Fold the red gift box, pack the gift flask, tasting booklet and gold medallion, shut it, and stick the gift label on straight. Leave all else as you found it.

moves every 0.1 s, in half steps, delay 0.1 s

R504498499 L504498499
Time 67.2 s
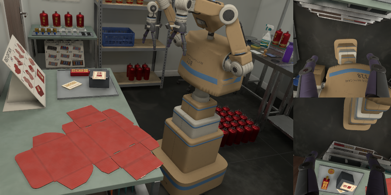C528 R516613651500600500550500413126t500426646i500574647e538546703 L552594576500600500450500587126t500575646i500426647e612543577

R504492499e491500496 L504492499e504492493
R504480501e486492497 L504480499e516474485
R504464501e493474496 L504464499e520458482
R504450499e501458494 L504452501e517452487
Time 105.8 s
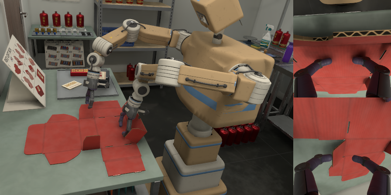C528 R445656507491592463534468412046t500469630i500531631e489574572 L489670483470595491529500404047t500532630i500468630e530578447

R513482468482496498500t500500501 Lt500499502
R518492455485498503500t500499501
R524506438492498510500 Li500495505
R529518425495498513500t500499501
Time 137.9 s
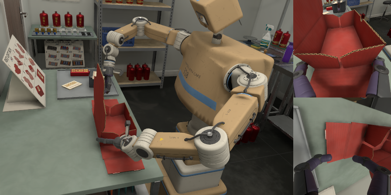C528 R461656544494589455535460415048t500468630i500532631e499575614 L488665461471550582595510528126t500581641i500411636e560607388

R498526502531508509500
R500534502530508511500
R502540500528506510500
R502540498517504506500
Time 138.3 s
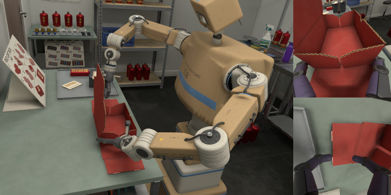C528 R460663545486596477533482407048t500468630i500532631e494574603 L488665461471550582595510528126t500581641i500411636e560607388

R502532498
R504516499498498500500
R505502495494498499500
R506496493492498498500
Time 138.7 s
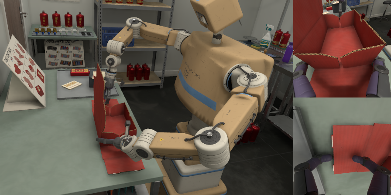C528 R460669545485597480532486406048t500468630i500532631e493577602 L488665461471550582595510528126t500581641i500411636e560607388

R506496491492498498500
R506492493
R503486497496500499500
R503482497
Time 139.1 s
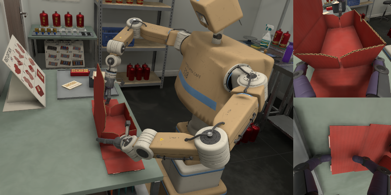C528 R460668543486596476533482407049t500466630i500532631e494577603 L488665461471550582595510528126t500581641i500411636e560607388

R503482497
R503480497496498499500
R505480497490498498500t500502499
R505480497489498495500
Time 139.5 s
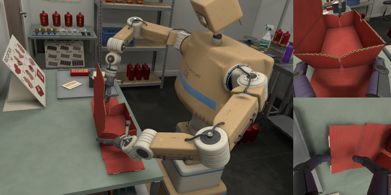C528 R461665543487596474534479408049t500466630i500532631e495576605 L488665460471550582595510528126t500581641i500411636e560607388

R505480495489498495500
R503480495485496495500
R505480495479494493500
R505480495477494493500t500503499
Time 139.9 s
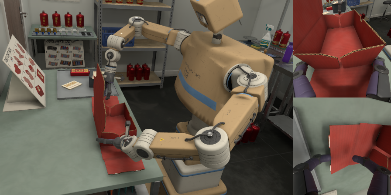C528 R461661542491593464535469411050t500466630i500532631e497577610 L488665460471550582595510528126t500581641i500411636e560607387

R506480493477494493500t500504500
R506482493477496493500
R506482493475496492500
R508484492475494492500t500504501
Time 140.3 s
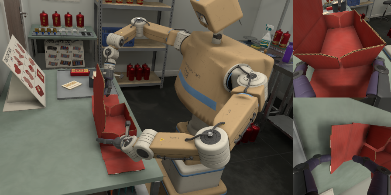C528 R462657541496586449535454419049t500467630i500532631e500579616 L488664460471550582595510528126t500581641i500411636e560607387

R508482490475494492500
R506476491477494493500t500502501
R506468491479496493500t500501501
R506464491481496494500t500500501e503496505
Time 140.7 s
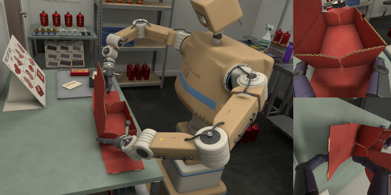C528 R463653539503576435536439430046t500469631i500532631e503581619 L488664461471550582595510528126t500581641i500411636e560607388

R507464489483496494500t500500501
R507464489483496494500
R506468491483496494500t500500501
R505476495
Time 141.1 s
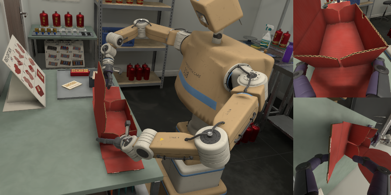C528 R464646536508567426535429439047t500468632i500532631e504581621 L488664461471550582595510528126t500581641i500411636e560607388

Rt500500499
Rt500500499 L502498500
hold
hold
hold
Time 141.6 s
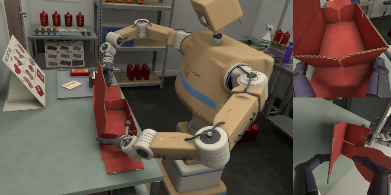C528 R464644536509565424535427442048t500467632i500532631e504581621 L488664461471550582595510528126t500581641i500411636e560607388

R502498498
R503498497
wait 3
R511480478504500501500
R519464453509502504500
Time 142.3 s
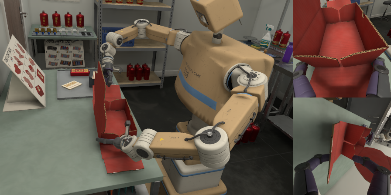C528 R464644535509565424534427441048t500467632i500532631e503580620 L488664461471550582595510528126t500581641i500411636e560607388

R524460428515504505500
R530466412519504506500
R532474403521504507500
R535484399521504507500t500502500e459460407
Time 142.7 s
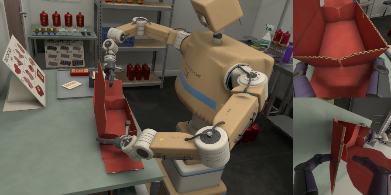C528 R469637520505573432536435433049t500467632i500532631e497575610 L488664461471550582595510528126t500581641i500411636e560607388

R535502399519504506500
R533522407515504507500
R528546420513504507500
R524556440511504505500
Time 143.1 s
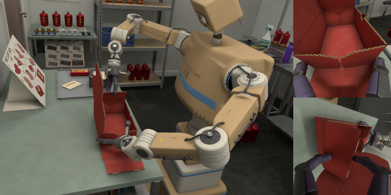C528 R475640500500582442536446424048t500467631i500532631e490571590 L488665460471550582595510528126t500581641i500411636e560607388

R506514493502502500500t500501501
R489464549490498498500
R477450585485496495500
R470458596485496495500t500499501
